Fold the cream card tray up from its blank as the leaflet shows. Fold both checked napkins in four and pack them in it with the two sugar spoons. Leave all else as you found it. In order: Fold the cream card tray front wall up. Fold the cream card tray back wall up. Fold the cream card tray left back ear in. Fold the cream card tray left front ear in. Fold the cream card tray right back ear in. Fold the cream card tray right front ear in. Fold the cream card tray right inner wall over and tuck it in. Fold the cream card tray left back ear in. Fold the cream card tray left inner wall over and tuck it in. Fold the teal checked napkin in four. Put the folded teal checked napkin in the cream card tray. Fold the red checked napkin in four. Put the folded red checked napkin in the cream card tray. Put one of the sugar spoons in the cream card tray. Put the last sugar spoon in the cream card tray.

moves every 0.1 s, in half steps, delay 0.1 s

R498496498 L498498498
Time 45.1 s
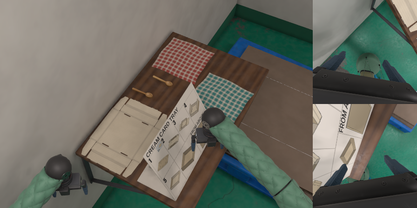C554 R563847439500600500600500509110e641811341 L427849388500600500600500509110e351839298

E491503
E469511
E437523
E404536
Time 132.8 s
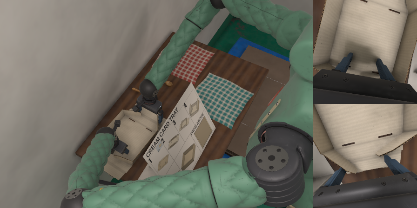C554 R500883503500600500417500555110e577749564 L468885460518594530585500448070e460761339

R470498474
R472498466
R477500463
R478502462
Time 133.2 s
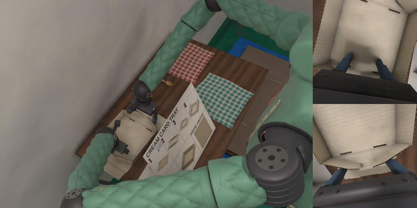C554 R493882498500600499416501555110e572751560 L468885460518594530585500448070e460761339

R482502466e465512471
R483500468
R482496471
R485498471
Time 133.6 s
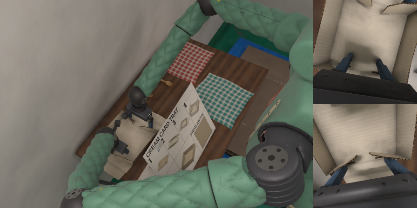C554 R489882492500600500417500555110e567752556 L468885460518594530585500448070e460761339

R482498471
R482498474
R485498474
R491496484
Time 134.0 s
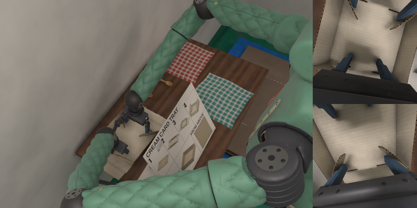C554 R485883486500600500417500555110e563753552 L468885460518594530585500448070e460761339

hold
hold
hold
hold
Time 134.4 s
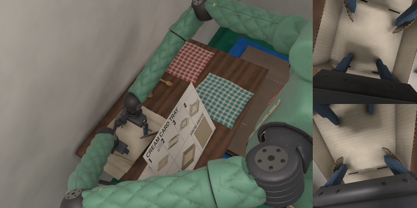C554 R484882484500600500417500555110e562753552 L468885460518594530585500448070e460761339

hold
R503500501
R504500502
hold
R503498501
hold
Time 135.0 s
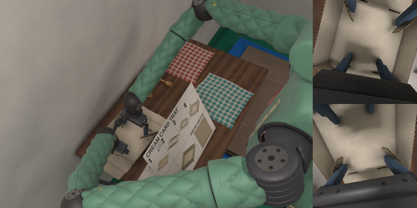C554 R484883485500600500417500555110e562754552 L468885460518594530585500448070e460761339

R504498502
R511498512
R520496525e508498509
R523496533
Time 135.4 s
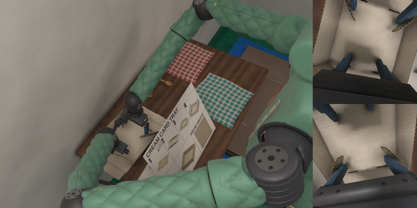C554 R486883487500600500417500555110e564753554 L468885460518594530585500448070e460761339

R523496533
R524496535
R524496535
R524496532
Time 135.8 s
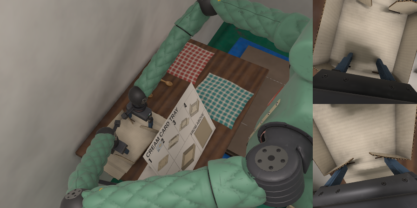C554 R490882495500600500417500555110e570751558 L468885460518594530585500448070e460761339

R523494530e512494511
R521488527e512492511
R518484526e512492511
R518480522e512492511
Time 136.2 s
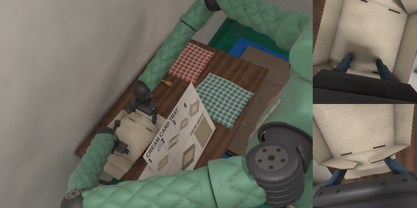C554 R495880501500600500417500555110e575748562 L468885460518594530585500448070e460761339

R515476519
R512468514
R506464505
R502462503
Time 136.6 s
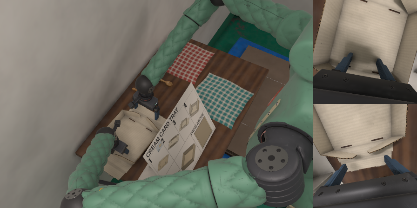C554 R497875504500600500417500555110e578744566 L468885460518594530585500448070e460761339

R502466499502502499500
R502474499502514499500
R501482497500528500500
R501490497500536500500e498508497
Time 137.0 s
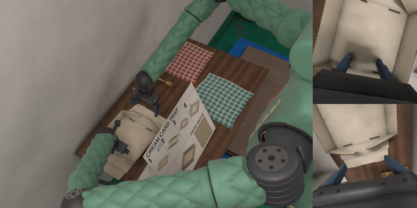C554 R497869504500600500423500564110e580742567 L468885460518594530585500448070e460761339

R501494497500536500500e493510493
R501496497500536500500
R502496496500536500500
R501496497500536500500
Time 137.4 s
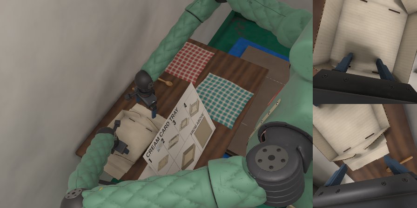C554 R497869504500600500442500582110e581743567 L468885460518594530585500448070e460761339

R501496497500534500500
R502496499500534500500e497512495
R502498499500536500500
R501496497501536502500
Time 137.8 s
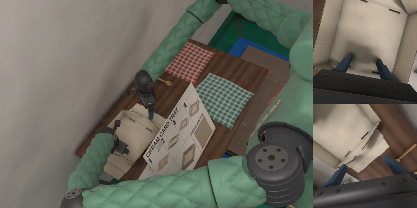C554 R496868504500600500466500594110e582745568 L468885460518594530585500448070e460761339

R501498497500536500500
R501498497500534500500e497512495
R502500499498536501500
R502500499498536501500
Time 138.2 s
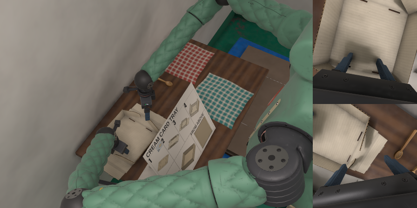C554 R496868503500600500491500600110e583747568 L468885460518594530585500448070e460761339

R502500499498534501500
R501500497498534501500
R502500499497534499500e497512495
R502500499497534499500
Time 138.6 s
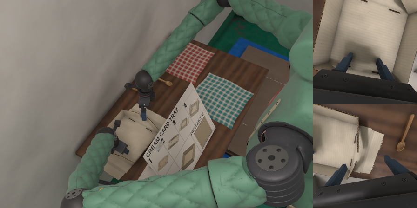C554 R496869503499600498517502599110e585750568 L468885460518594530585500448070e460761339

R502500499498536501500
R502502499498534501500
R502502499498534501500
R502502499498536501500
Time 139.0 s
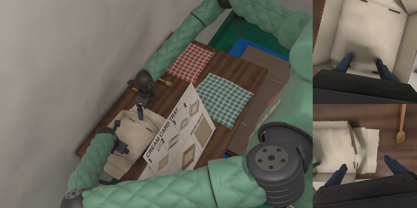C554 R496870503498600497542503591110e587752568 L468885460518594530585500448070e460761339

R502504499498534501500e498514494
R502512499500520500500
R501516497
R501522497
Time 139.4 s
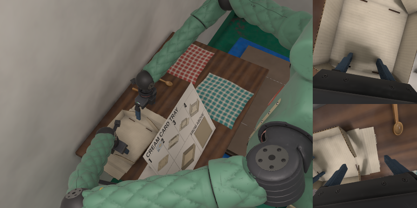C554 R496872503498600497556504583110e588755568 L468885460518594530585500448070e460761339

R502524499
R502528499
R502530499
R502530499
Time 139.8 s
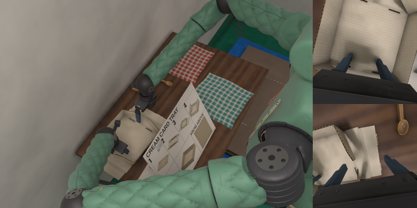C554 R496879503498600497556504583110e587758566 L468885460518594530585500448070e460761339

R501526497
R501524497e485518486
R502520499e486514487
R502512499e489510491
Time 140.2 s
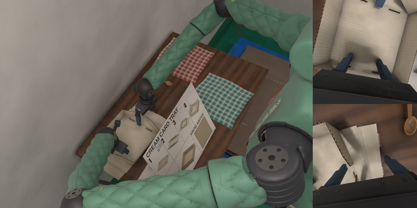C554 R496884503498600497556504583110e586761565 L468885460518594530585500448070e460761339

hold
hold
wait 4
R501498497
hold
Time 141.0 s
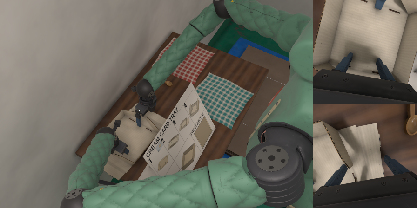C554 R496885503498600497556504583110e586761564 L468885460518594530585500448070e460761339

hold
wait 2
R501500497
R501502497
R501502497
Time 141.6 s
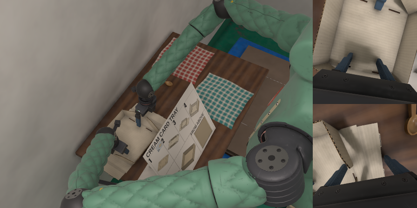C554 R496886503498600497556504583110e585762564 L468885460518594530585500448070e460761339

R501502497
R499502496
R498500494
R497498495
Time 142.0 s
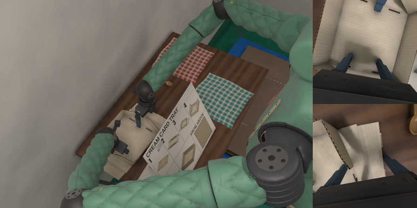C554 R496886502498600497556504583110e585762564 L468885460518594530585500448070e460761339

R497498492
R497498492
R497498492
R496498491
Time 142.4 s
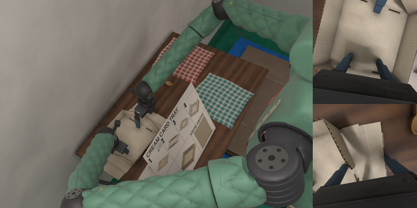C554 R495886502498600498556503583110e584763563 L468885460518594530585500448070e460761339

hold
hold
R496494491
R496488491
R496482491
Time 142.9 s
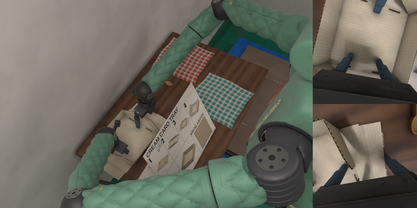C554 R495886502499600498556503583110e584762563 L467885460517594529585500448070e460761339

R496480488
R495478486
R494478485
R492478481
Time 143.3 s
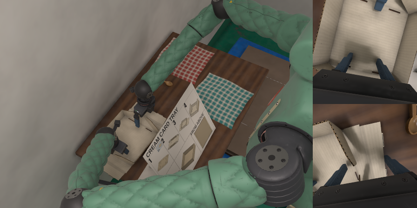C554 R495883501498600498556502583110e584761564 L467885459517594529585501448070e460761339

R490478478
R489480476e482498491
R487484475e480498489
R486486473
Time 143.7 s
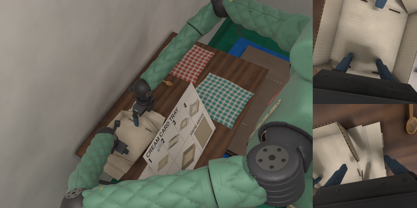C554 R493879499499600499556502583110e582759563 L467885459517594529585501448070e460761339

R487490475
R492496481
hold
hold
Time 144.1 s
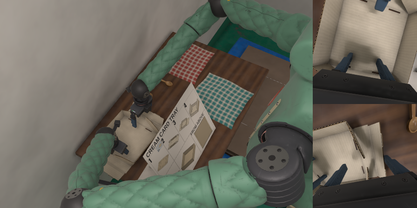C554 R491876496499600499556501583110e580758562 L467885459517594529585501448070e460761339

hold
R503504498
R509506506
R514508513
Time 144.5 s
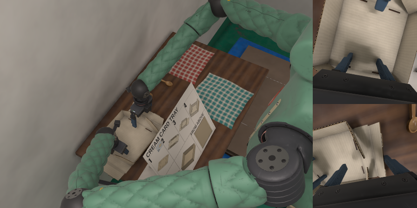C554 R492877497499600499556502583110e581758563 L467885459517594529585500448070e460761339

R516506516
R518496519
R518484522
R514472520
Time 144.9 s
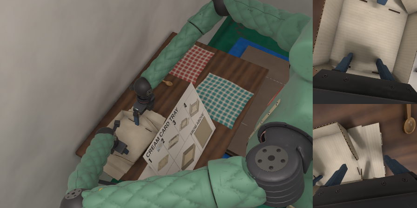C554 R495877501498600497556503583110e586758566 L467885459518594529585500448070e460761339

R513468515e507482510
R512472514502500499500
R513480515503500498500
R514488517505500497500
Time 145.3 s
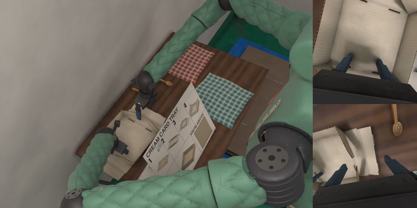C554 R497871505498600498556502583110e589754569 L467885459517594529585500448070e460761339

R515490519505500497500
R518492522
R520494525
R523496530
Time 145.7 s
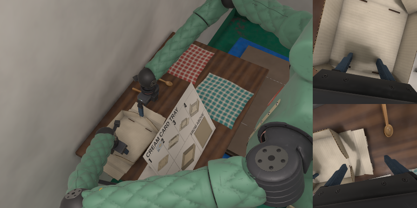C554 R501870510500600500556500583110e593752571 L467885459517594529585500448070e460761339

R523498530e513492508
R523498533e513492508
R522496531
R514498517
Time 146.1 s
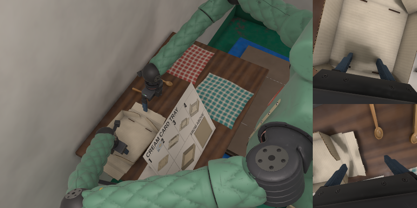C554 R505870517500600500556500583110e598750574 L467885459517594529585500448070e460761339

R506498505
R502498499
hold
R502498499500500500460
R505506504500500500460
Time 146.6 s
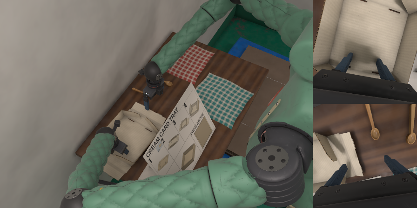C554 R506870518500600500556500583110e599750574 L467885459517594529585500448070e460761339

R507516507500500500460
R508520509500500500460
R508520509500500500470
R508520509
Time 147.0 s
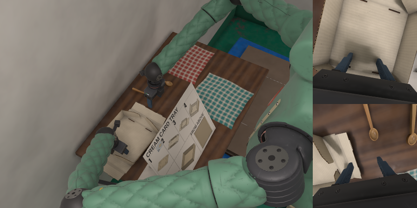C554 R507874520500600500556500583058e600752574 L467885459517594529585500448070e460761339

R506522505
R505522504
R503522501
R503524501
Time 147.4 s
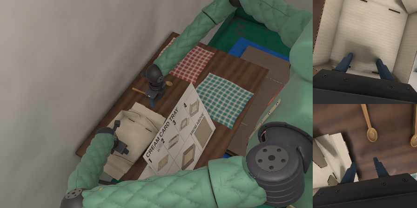C554 R508879521500600500556500583050e600755573 L467885459517594529585500448070e460761339

R502526499e481518486
R501526497e478516486
R499522496
R497512492
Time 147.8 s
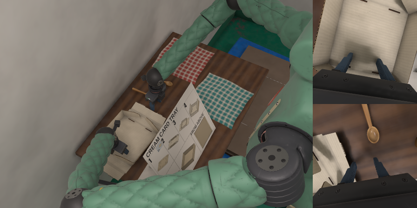C554 R508885521500600500556500583050e598757572 L467885459517594529585500448070e460761339

R494502487
R494498487
R495494489
R495486489
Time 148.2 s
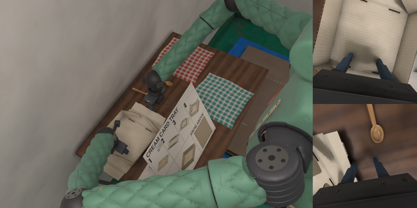C554 R507886519500600500556500583049e597758571 L467885459517594529585500448070e460761339

R495480489
R493474486
R491468484
R489466481
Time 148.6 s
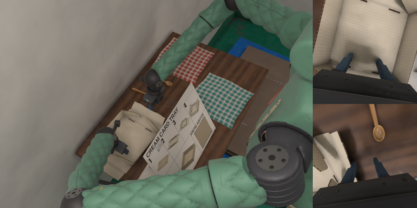C554 R505881517500600500556500583050e596756571 L467885459517594529585500448070e460761339

R488468479e477488494
R487470477e472492490
R486472476
R483474473
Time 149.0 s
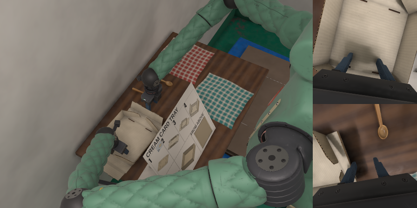C554 R503875513500600500556500583050e593754571 L467885459517594529585500448070e460761339

R481474469
R480478468
R480482468
R480488468
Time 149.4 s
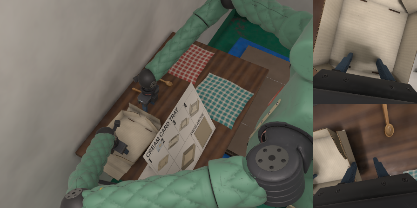C554 R499871507500600500556500583050e589753569 L467885459517594529585501448070e460761339

R480492468e465506481
R481498469e460508477
R481502469
R483506473
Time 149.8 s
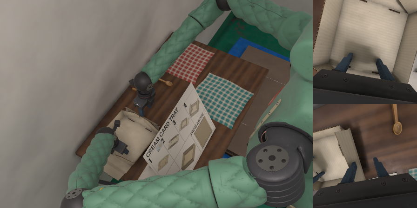C554 R495870501500600500556500583050e584753566 L467885459517594529585500448070e460761339

R486506476
R493506486
hold
hold
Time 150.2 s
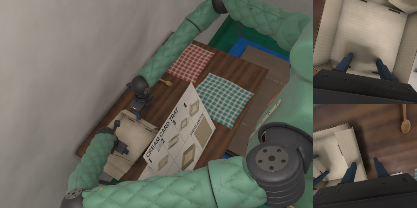C554 R492871497500600500556500583050e581755564 L467885459518594529585500448070e460761339

hold
R497502495502500499492
R492502488
R491502487
R495504489
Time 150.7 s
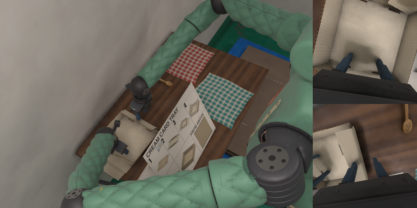C554 R491871496500600500555500583042e580755563 L467885459517594529585500448070e460761339

R495506489
R494510492
R495512493
R497514495
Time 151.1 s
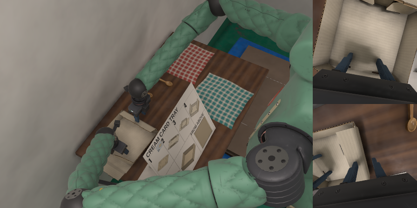C554 R490872493500600500555500583042e578757562 L467885459518594530585500448070e460761339

R498516497
R499516498
R500516500
R500518500
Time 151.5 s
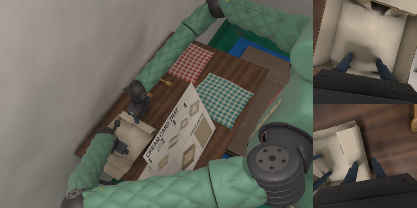C554 R489873493500600499555501583041e577758561 L467885459517594529585501448070e460761339

Re484508487
hold
hold
hold
